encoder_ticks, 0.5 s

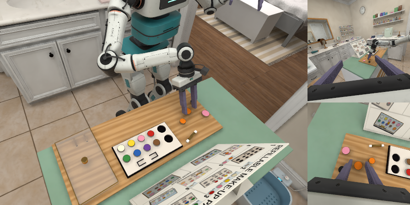R joints 49 45 -47 109 -134 94 51, 537 -251 49, 41 -4 -91, -9 -100 0, 50. L joints 5 50 38 125 -62 76 -29, 393 249 338, 49 -85 -19, -87 -49 -2, 128. Torso joints 364. Base. Camera 765 -779 706, -41 50 -76, 68 72 10
2604,2558,1509,3294,527,3114,2634,50,2100,2618,2476,3469,1342,2915,1719,128,364,0,0,2048

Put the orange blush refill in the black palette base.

2586,2558,1500,3287,511,3091,2635,50,2100,2618,2476,3469,1342,2915,1719,128,365,0,0,2048
